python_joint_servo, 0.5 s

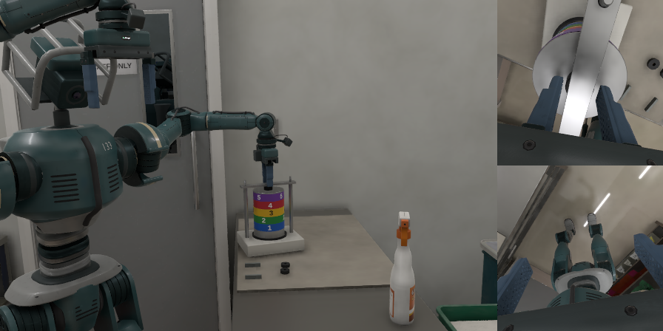R joints 156 8 -129 63 -24 106 -140, 408 -84 572, 0 0 -100, 0 -100 0, 110. L joints 70 124 -74 94 101 -88 25, 160 658 248, 0 0 -100, 81 -59 0, 37. Torso joints 489. Base. Camera 1139 -602 601, -63 75 -18, 77 64 -3
right.servo_j([2.727, 0.146, -2.253, 1.095, -0.426, 1.856, -2.444])
right.gripper.move(0.110)
left.servo_j([1.214, 2.160, -1.286, 1.637, 1.764, -1.541, 0.441])
left.gripper.move(0.037)
torso.move(0.489)
base.move(0.000, 0.000, 0.000)

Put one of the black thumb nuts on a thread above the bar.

right.servo_j([2.726, 0.144, -2.253, 1.088, -0.426, 1.859, -2.446])
left.servo_j([1.202, 2.139, -1.181, 1.679, 1.772, -1.621, 0.624])
torso.move(0.488)
